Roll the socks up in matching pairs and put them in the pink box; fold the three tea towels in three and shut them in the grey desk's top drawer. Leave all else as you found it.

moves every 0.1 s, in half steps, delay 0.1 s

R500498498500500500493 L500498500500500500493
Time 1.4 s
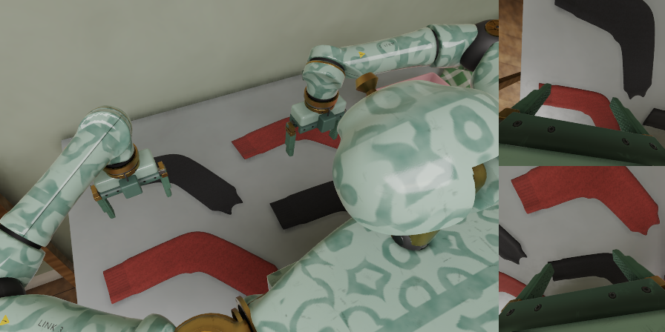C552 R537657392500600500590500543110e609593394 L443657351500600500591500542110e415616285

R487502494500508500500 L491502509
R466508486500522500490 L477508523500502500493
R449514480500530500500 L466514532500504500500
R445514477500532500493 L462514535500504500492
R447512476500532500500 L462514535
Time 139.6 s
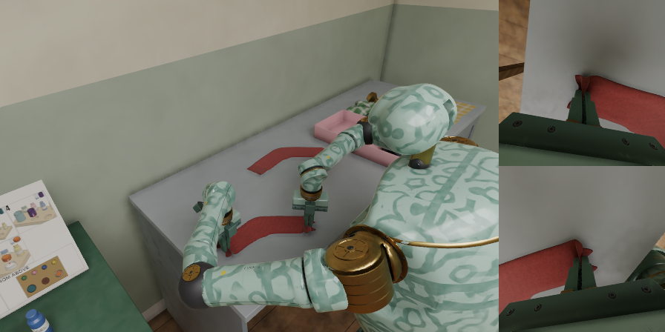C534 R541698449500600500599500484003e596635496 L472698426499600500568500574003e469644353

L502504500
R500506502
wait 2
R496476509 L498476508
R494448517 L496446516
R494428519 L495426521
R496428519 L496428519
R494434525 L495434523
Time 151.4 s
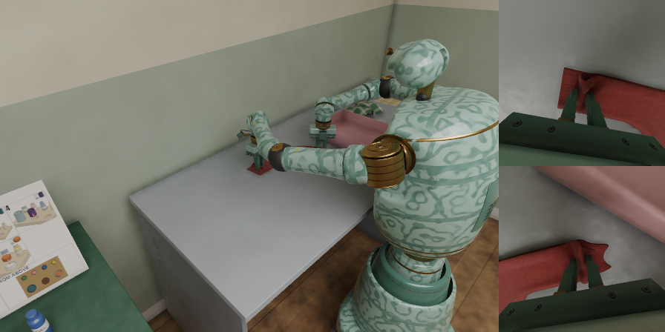C534 R572697565500600500599500486017e642630583 L502697539500600500565500576018e520641468

R509502498 L495500495
R509502498500500500506 L495500495500500500507
R508500500 L495500495
R506502499500500498505 L497500495500500500506
R507502497 L497500493
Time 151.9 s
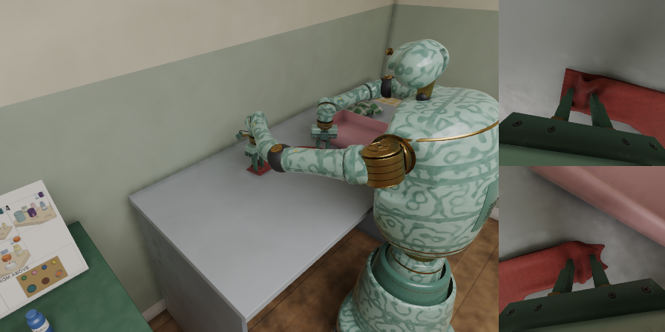C534 R574697565500600500599500487034e643630583 L501697537500600500565499576037e520641467

R509502498500500500506 L495500493500500500506
R509502498 L495500495
R506502499 L497500497
L498500498
hold
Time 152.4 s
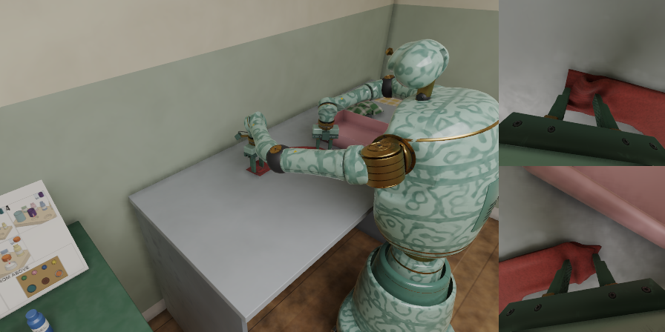C534 R575697565499600500599501487040e644630584 L500697536501600500565499576043e519641466

hold
hold
L500480498
L500460498
L498450498
L498452491
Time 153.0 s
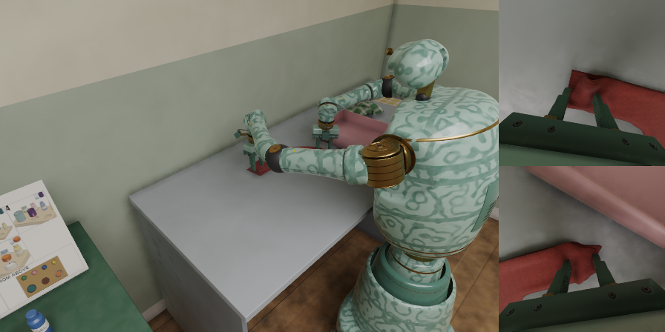C534 R575697565499600500599501487040e644630584 L500693536500600501565499576042e518639466

L493454470
R502500498 L486456445
L483456432
L481456430
L481458430
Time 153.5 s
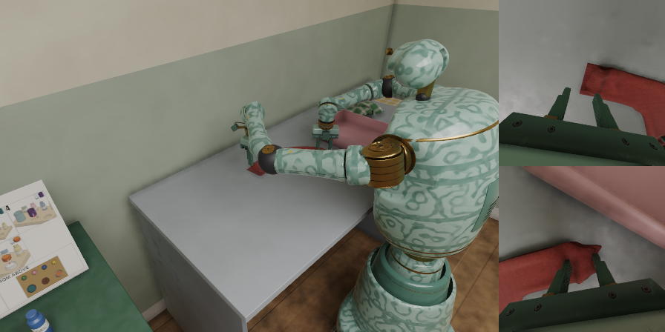C534 R575697565500600500599500487040e644630584 L497680525500600501565499576042e509634452

L483460430
L489464424
L492470418
L495474413
L495476413
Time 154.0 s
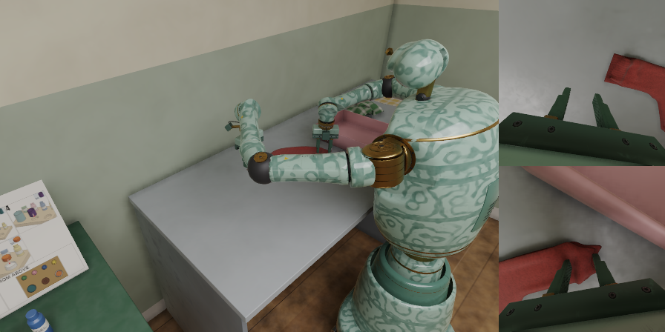C534 R575697565500600500599500487040e644630584 L493671506500600501565500576042e503629432

L497476413
L496476419
L498484448
hold
hold
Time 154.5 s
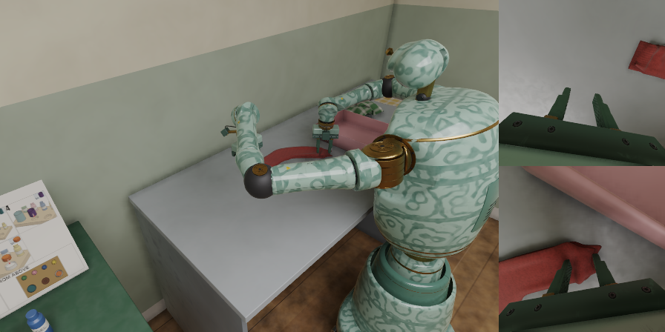C534 R575697564500600500599500487040e644630584 L492666488500600501565499576042e503626418

hold
hold
R502504500501500504500
R502506500500500508500
R502504500500500508500
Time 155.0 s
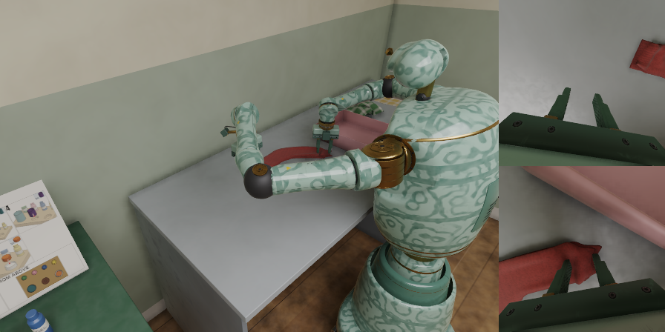C534 R575698565497600501599503487040e645630584 L492667488500600500565500576042e503626418

hold
R500506500
hold
hold
R502506500500500500495
R500506500
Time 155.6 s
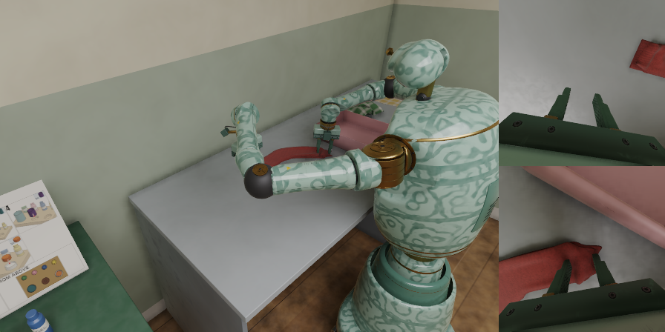C534 R575698565495600501599505487036e647630584 L492667488500600500565500576042e503626418

R498506500500500500494
R496504501
R496504501500500500495
R494506501
R496506501500500500495
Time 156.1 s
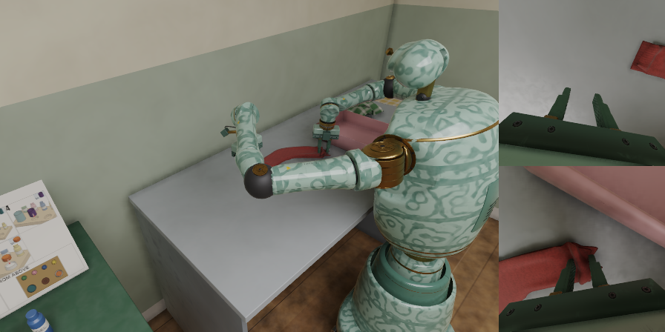C534 R574698565495600501599505486025e646631584 L492667488500600500565500576042e503626418

R494504501
R496506499500498500495
R494506499
R496504499500500500495
R496506501
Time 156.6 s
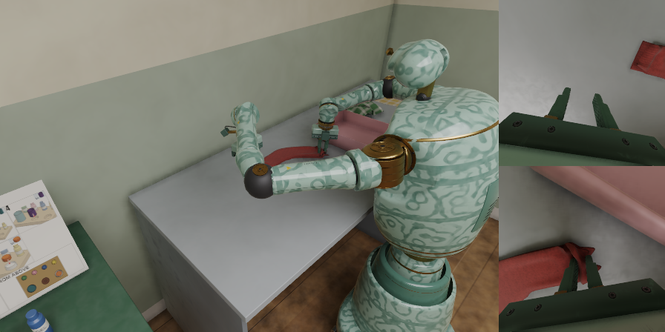C534 R573698565495600501599505487011e645630584 L492667488500600500565500576042e503626418

R496506501500500498497
R496506501
R496506501
R494504501
hold
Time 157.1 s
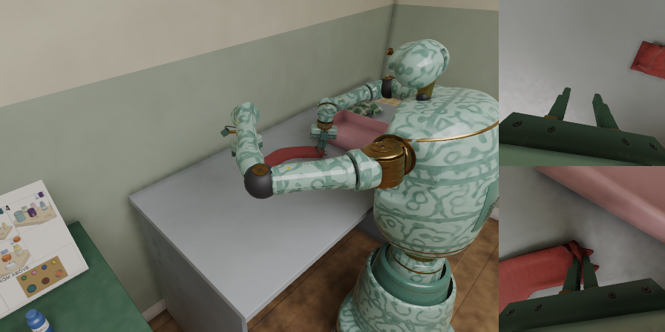C534 R572698565496600501599505487007e644630583 L492667488500600500565500576042e503626418

R496506499
hold
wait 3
R500498500
R500496500
hold
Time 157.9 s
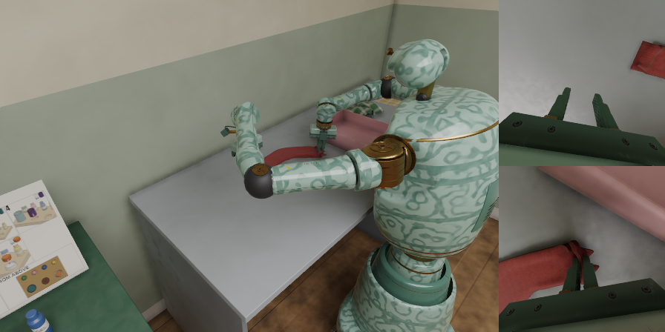C534 R571697565496600501599504487007e643630583 L492667488500600500565500576042e503626418

R500498498
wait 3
R504500501 B500500501
R509500504 B500501503
R515500507500502500500 B500503505
R518498510500504500500 B501504508
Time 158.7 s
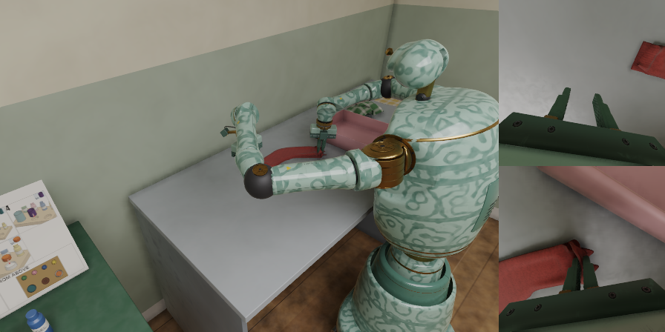C534 R571697565495600501599505488007e643630583 L492667487500600500565500576042e502626416

R524498514500504500500 B501504510
R529500517500506500500 B501505512
R536500521500506500500 L502498498 B501506514
R540500522500506500500 B501507516
R541500526500508500500 B501508518
